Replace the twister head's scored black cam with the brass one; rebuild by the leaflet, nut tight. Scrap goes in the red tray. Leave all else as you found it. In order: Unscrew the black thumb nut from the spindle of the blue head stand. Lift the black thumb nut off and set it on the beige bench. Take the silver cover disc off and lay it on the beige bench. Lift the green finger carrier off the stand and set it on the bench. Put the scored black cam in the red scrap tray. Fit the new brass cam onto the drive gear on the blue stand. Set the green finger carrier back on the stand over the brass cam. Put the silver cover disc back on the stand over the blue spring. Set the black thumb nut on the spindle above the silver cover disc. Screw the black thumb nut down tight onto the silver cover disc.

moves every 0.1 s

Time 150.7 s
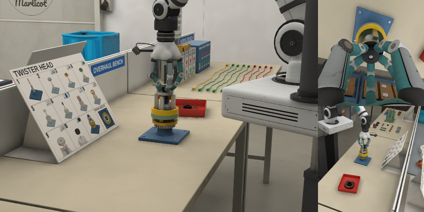C514 R509575638500600500589500546028t500478646i522493646m513518646r487517646l478493646e571449587

R501498500500552500500i483503491
R501498500500552500500
R501498500500552501500
R501498500501538501500
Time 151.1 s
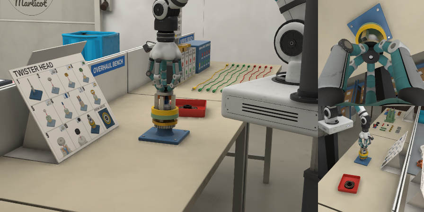C514 R509575638500600500595500470028t500478646i522493646m513518646r487517646l478493646e571449587

R501498500501517500500
R501498500500504500500
Rm486488490l518502490
Rt500511495i484503492m488488491r511488492l517502491
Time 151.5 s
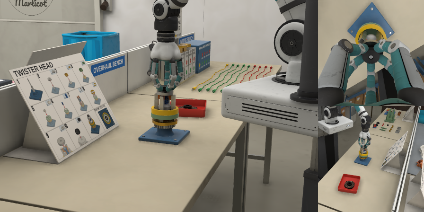C514 R509575638500600500590500456028t500477646i522493646m513518646r487517646l478493646e571449587

Rt500505497i492501496m493494496r506494496l509501496
Rt500499500i499500500m500500501r501500500l500501500
R501498501500499500500i501500500m500501500r500501500l499500500
Rm500501500
R501499500t500499500i501499500m500500499r500500499l500499500
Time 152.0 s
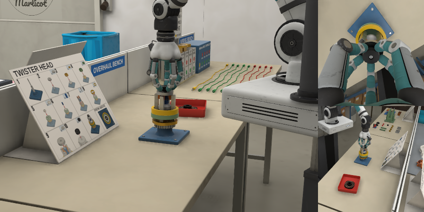C514 R509575638500600500590500457032t500476646i524493646m514520647r486519647l476493647e571449587

R501500500500499500500t500498500m501500499r500500499l499499500
R502500500500486500500t500497500i503498499m502502499r499502499l498498499
R502499500500465500500t500499500i502499499
R502499499500452500500i501500500l499499500
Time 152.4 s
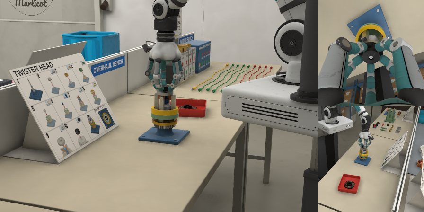C514 R509575638500600500600500490037t500474646i526491646m516521646r484521646l475492646e570449587

R502499499500449500500l499500500
R501499500500448500500t500499500r499502500
R501499500500448500500t500498500i501500500m500501500l499500500
R502500500500449500500
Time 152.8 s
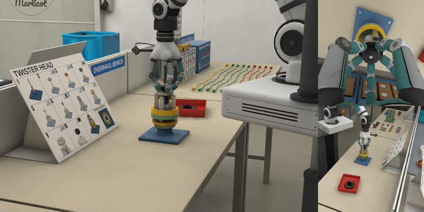C514 R509575638500600500577500564039t500473646i526492646m516522646r484523646l474492646e570449587

R502500500500449500500t500499501
R501499500500448500500t500499501
R501499500500448500500m501501501
R502499500500448500500
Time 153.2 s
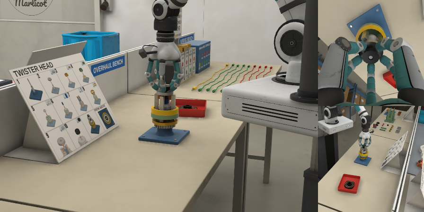C514 R509575638500600500509500600041t500472647i527491646m517523646r483523646l474492646e570449587

R502499500500448500500
R501499500500449500500
R501499500500449500500
R501499500500448500500
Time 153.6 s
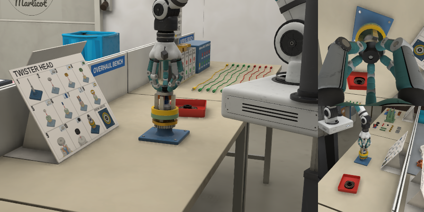C514 R509575638500600500436500577041t500472647i527491646m517523647r483523646l474492646e571449587

R502499500500448500500
R502499500500449500500
R501499500500449500500
R501499500500448500500
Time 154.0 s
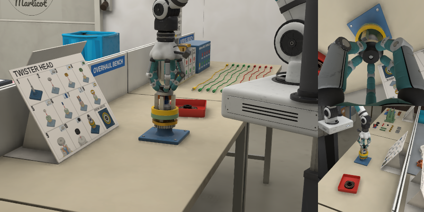C514 R509575638500600500400500510041t500472647i527491646m517523647r483523646l474492646e571449587

R501499500500448500500
R501499500500448500500
R502499500501448500500
R502499500501449500500
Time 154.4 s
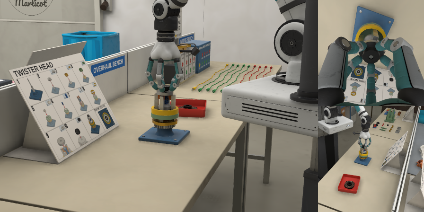C514 R509575638500600500423500436041t500472647i527491646m517523647r483523646l474492646e571449587

R501499500500449500500
R501499500500448500500
R502500500500448500500
R502499500500449500500
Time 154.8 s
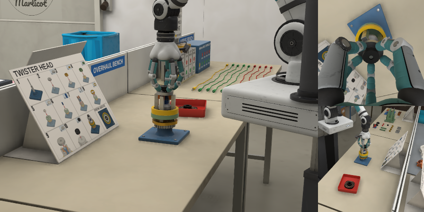C514 R509575638500600500491500400041t500472647i527491646m517523647r483523646l474492646e571449587

R501499500500449500500
R501499500500448500500
R501499500500455500500
R502499500500475500500
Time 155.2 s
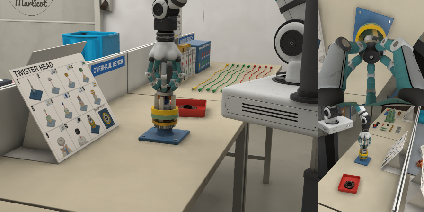C514 R509575638500600500556500417041t500472647i527491646m517523647r483523646l474492646e570449587

R502500499500492501500
hold
R501499500
Rt500503500i499500501m498497500r501499501l501500501
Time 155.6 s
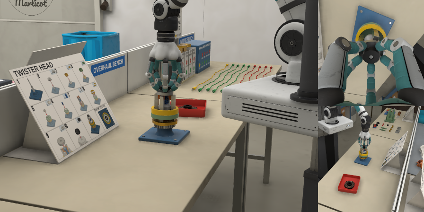C514 R509575638499600500559500419041t500472647i527491646m517523647r483523646l474492646e571449587

Rt500505500i496501501m497495500r502497501l504501501
Rt500506499m496495499r502496500
R502499500500501500500t500506500i495502500m496495500r503495500l506502500
Rt500501500i494502500m499499500r503495500l506502500
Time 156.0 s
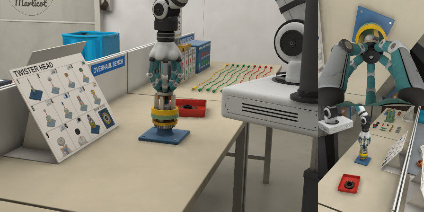C514 R509575638500600500558500419032t500476647i523493647m514519648r485520647l478493647e571449587

R501499500500501500500i494502500r501500500l506502500
R501499500500507500500t500510496i488504494m492489494r508490494l512504494
R502500500500526500500t500522488i473509482m482476482r517477482l526508482
R502500500500543500500t500530480i462513468m475466469r523466469l538511468
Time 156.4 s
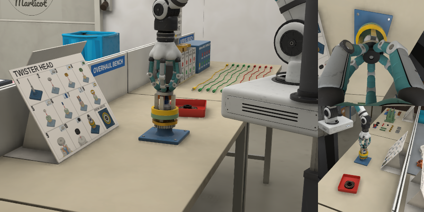C514 R509575638500600500534500406029t500478646i520492647m513518647r487519647l480495647e571449587

R502499500500550500500t500530479i461514466m475466466r524465467l539511466
R501498500500552500500i462515468m475467467r524466468l539510467
R501498500500552500500i463515468l539508468
R501498499500551500500i463516468
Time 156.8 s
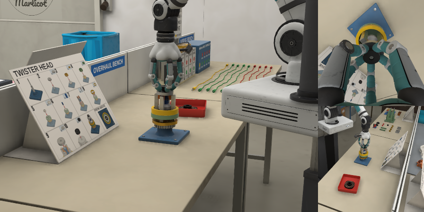C514 R509576638500600500458500409028t500479646i520491646m514517646r487518646l480495646e570449587

R501498499500551500500
R501498500500551501500
R501498500500551501500
R501498499500552500500
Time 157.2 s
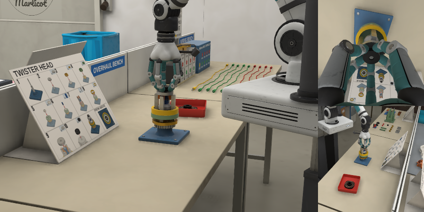C514 R509576638500600500407500464028t500479646i520492646m514517646r487518646l480495646e571449587

R501497500500552500500t500529481i463517468m474468468r524467469l539507468
R501497500500551500500
R500497500500551501500
R500497500500551501500
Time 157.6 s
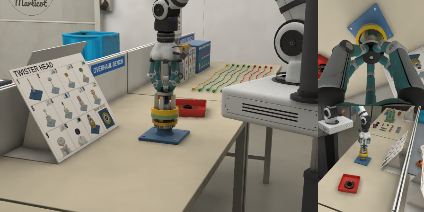C514 R509576638500600500408500540028t500479646i520492646m513518646r486518646l480495646e570449587

R500497500500551500500
R500497500500551500500i464518468l540507468
R500497500500552501500
R500497501500552501500
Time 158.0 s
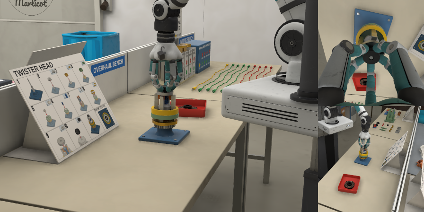C514 R509576638500600500463500593028t500479646i520492646m513518646r486518646l480495646e570449587

R500497501500551500500
R500497501500551500500
R501497501500552501500l540506468
R501497501500552501500
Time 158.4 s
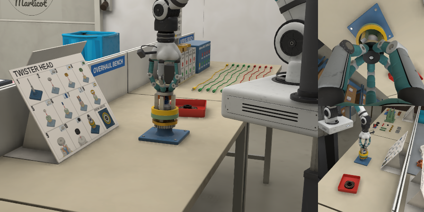C514 R509576637500600500539500592028t500479646i520492646m514517646r487518646l480495646e570449587

R501497501500552500500i464520467m473468467l540505468
R501497501500546500500
R501497501501526500500t500528481m471469467r522467469l540503468
R501497501501509500500
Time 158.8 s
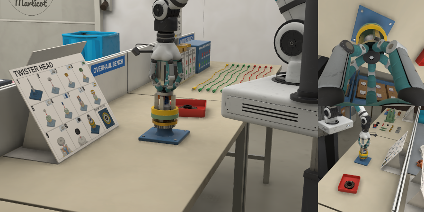C514 R509576637500600500579500562027t500479646i520491646m515516646r488519646l480496646e570449587

Ri464523466m471470467r521466469l540502468
hold
Rt500519489i472516480m480478482r515476483l529504482
Rt500505498i493504497m494494497r504494497l508500497
Rt500499500i500499500m500500501r501500500l500499500
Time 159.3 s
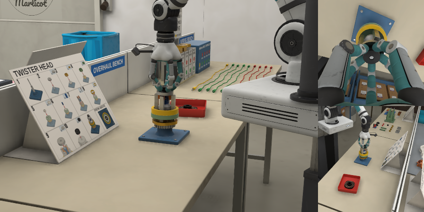C514 R509576637500600500579500561029t500479646i520490647m515517647r488519646l480496646e570449587

Rm500501500r500500499l500499500
Rt500500499i500501499r500500499l500499499
Rt500500499i501501499m500501499r500500499
Rt500497499i504501499m502503499r499502499l499499499
Rt500492500i509500500m503506500r495505500l493496499
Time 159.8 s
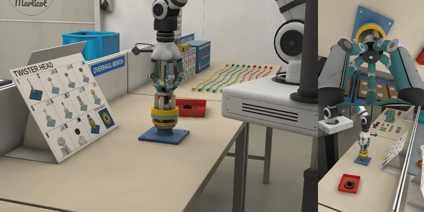C514 R509575638500600500580500560034t500476646i522489646m516519647r486522646l476496647e570449587

R502497500t500489500i511499500m504509500r492508500l489493499
R502493500t500488500i511498500m505510500r492509500l487493499
R502486500t500489500i511498500m506510500r493509500l489495500
R502474499t500489501i511497500m507510500r493509500l490496501
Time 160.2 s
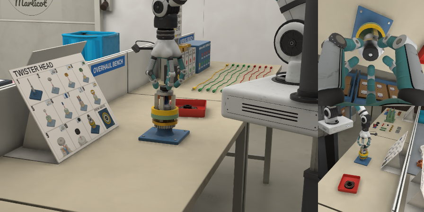C514 R509572638500600501580500560059t500462646i535488646m522529647r478531646l464489646e572448585

R505466496t500489501i511497500m507510500r493509500l490497501
R513465490t500489500i511497500m507510500r493509500l489496500
R522469483t500492500i509497500m505508500r495507500l491497500
R530478475
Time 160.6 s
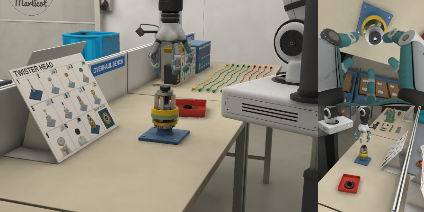C514 R514558634500600501580500560085t500449647i547485647m530540647r471541646l452485646e582444577

R534486471i503499500
R532490473499500500500
R527493478
R519496485
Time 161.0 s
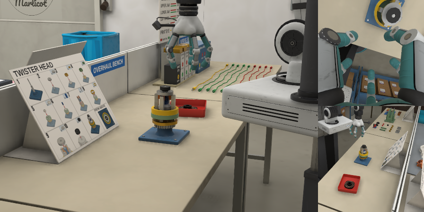C514 R528553622499600500580500560089t500447647i550484647m531542647r469543646l450484646e596441565

R512497491
hold
hold
hold
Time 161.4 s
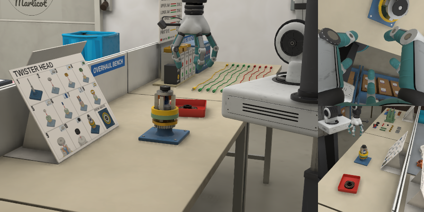C514 R530553620500600500580500560089t500447647i550484646m531542647r469543646l450484646e599441563

hold
hold
hold
hold
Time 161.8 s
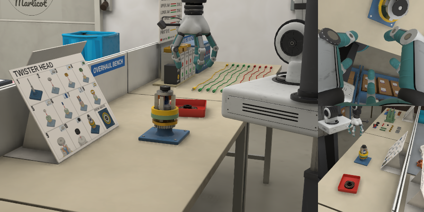C514 R530553620500600500580500560089t500447647i550484646m531542647r469543646l450484646e599441563

hold
hold
hold
hold
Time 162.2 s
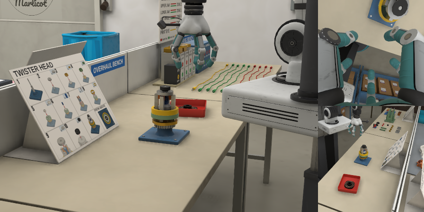C514 R530553620500600500580500560089t500447647i550484646m531542647r469543646l450484646e599441563

done
